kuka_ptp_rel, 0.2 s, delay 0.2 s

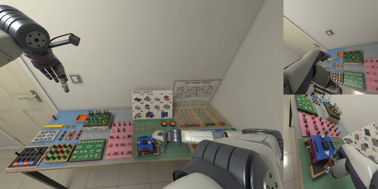R joints -40 65 -4 121 20 -32 40, 345 -356 97, 2 1 -100, 98 19 2, 5, tips 15 33 124, 16 62 125, 6 44 67, -10 41 60, -21 41 54. L joints 107 12 -74 78 68 -96 61, 613 -8 589, 0 0 -100, -100 0 0, 96, tips 15 12 123, 21 -106 124, 4 -106 125, -13 -107 122, -28 -104 102. Torso joints 859. Base. Camera 120 -53 788, 65 -50 -57, -61 -80 0

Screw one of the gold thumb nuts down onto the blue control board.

R: PTP_REL {A1 2.24, A2 0.53, A3 -2.84, A4 -0.42, A5 0.91, A6 1.43, A7 -2.45}
R: GRIP(0.0)
L: PTP_REL {A1 0.02, A2 0.03, A3 0.02, A4 0.12, A5 0.01, A6 -0.05, A7 0.07}
